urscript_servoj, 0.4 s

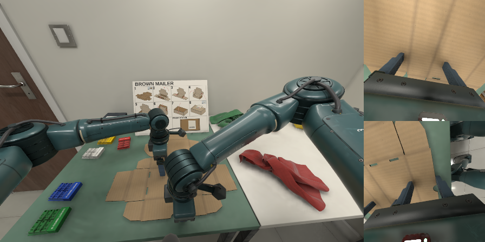R joints 105 15 -108 128 -94 73 22, 298 -22 20, 15 -1 -99, -99 -1 -15, 57. L joints 88 21 -93 91 88 -87 -19, 468 46 15, 0 0 -100, -100 -1 0, 100. Torso joints 247. Base. Camera 117 -7 428, 85 -6 -52, -8 -100 0
servoj([1.8401, 0.2667, -1.8893, 2.2329, -1.6471, 1.2816, 0.3795]) # right
rq_move(122) # right
servoj([1.5339, 0.3631, -1.6168, 1.5799, 1.5352, -1.5117, -0.3378]) # left
rq_move(24) # left
set_torso([0.247])
set_base([0.000, 0.000, 0.0000])

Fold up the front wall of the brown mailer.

servoj([1.9438, 0.1697, -1.9092, 2.3671, -1.8541, 1.3765, 0.6531]) # right
rq_move(124) # right
servoj([1.5090, 0.3630, -1.6392, 1.5927, 1.5090, -1.4832, -0.3202]) # left
rq_move(23) # left
set_torso([0.246])
